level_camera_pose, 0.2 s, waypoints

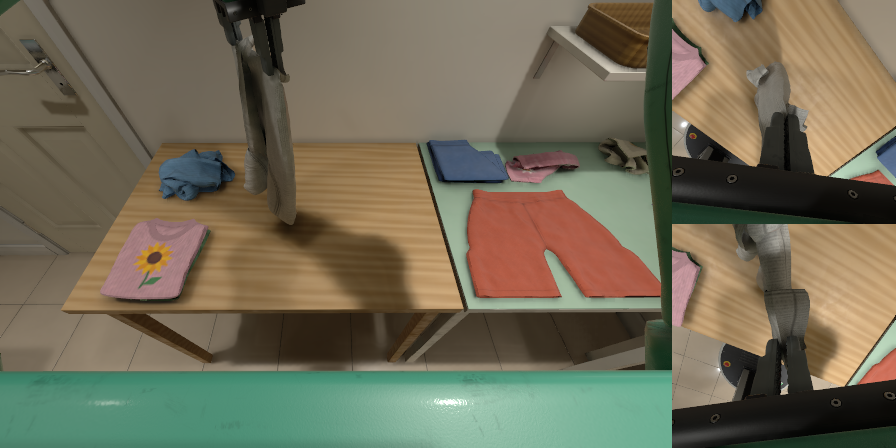R -100 193 461, 0 100 6, 82 -3 57, 7. L -185 191 572, 0 100 7, 81 -4 58, 2. Base. Head 0 53. Camera 602, 0 80 60, 100 0 0
R475548365500600506582497557007 L454548393500600507581496558002 B500500500 E500500

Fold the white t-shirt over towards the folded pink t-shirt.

R476548370500600508574494567008 L452547396500600509573494568001 E499500
